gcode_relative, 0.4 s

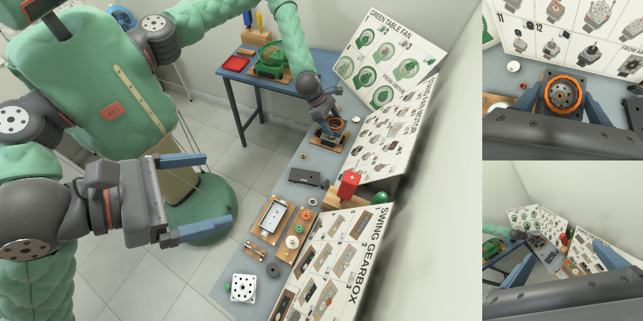R 695 -61 524, 38 79 -48, 90 -43 0, 110. L 641 524 86, 59 9 -80, 14 -99 -1, 78. Camera 880 -113 824, -49 32 -81, 73 65 -18

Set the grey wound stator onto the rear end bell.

T1 G91 G1 X-0.3 Y-0.5 Z0.2
T2 G91 G1 X0.2 Y-1.4 Z-4.3 A0.0 B0.0 C0.0 S66.8
